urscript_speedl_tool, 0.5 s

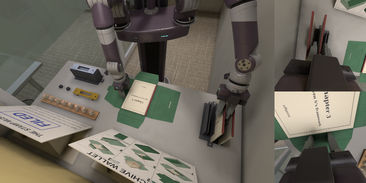R -150 708 468, 4 100 -1, -36 1 -93, 50. L 294 589 250, -16 90 -41, -93 0 36, 24. Base. Camera 722, -9 83 55, 99 11 0

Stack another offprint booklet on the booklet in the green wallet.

speedl(in_tool([0.000, 0.000, 0.000, 0.00, 0.00, 0.00]), a=5) # right
rq_move(120) # right
speedl(in_tool([0.000, 0.001, 0.000, 0.00, 0.00, 0.00]), a=5) # left
rq_move(255) # left
set_base([0.000, 0.000, 0.000])
